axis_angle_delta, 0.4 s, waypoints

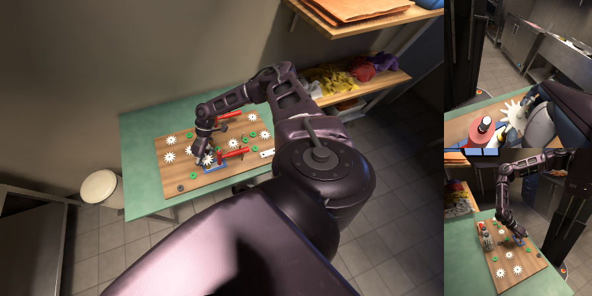R 351 -167 103, -29 -7 -96, -24 97 0, 23, tips 13 14 90, 13 64 91, 5 36 58, -8 34 52, -18 34 47. Base. Head -39 62. Camera 101 -44 711, 37 -30 -88, -64 -77 0

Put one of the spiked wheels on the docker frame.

position: -0.1 0.0 -6.3; rotation: -0.22 0.98 -0.02 1.7; gripper: 2.2; thumb: 0.0 0.1 -0.1; index: 0.0 -0.1 0.0; middle: 0.0 0.0 0.0; ring: 0.0 0.0 0.1; little: 0.0 0.0 0.0
base: 0.0 0.0 0.0
